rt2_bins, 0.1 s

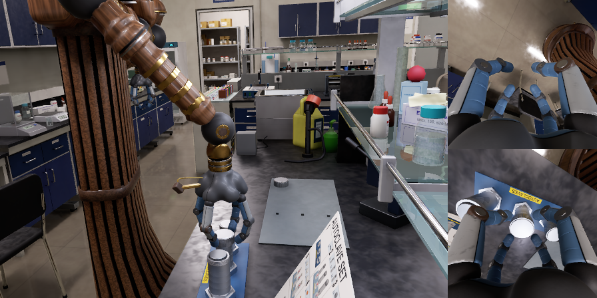R 334 -659 125, 0 0 -100, 56 83 0, 66, tips 0 -43 178, 43 0 179, 0 43 178, -43 0 179. L -56 635 284, 0 0 -100, 90 -43 0, 60, tips 0 40 179, 39 0 178, 0 -39 178, -39 0 178. Base. Camera 307 -1538 606, 4 96 -27, 100 -6 -4

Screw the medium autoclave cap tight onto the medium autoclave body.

0 128 128 128 128 128 165 169 128 128 128 128 128 128 128 128 128 128 128 128 128 128 128 128 128 128 177 128 128 128 128 128 128 128 128 128 128 128 128 128 128 128
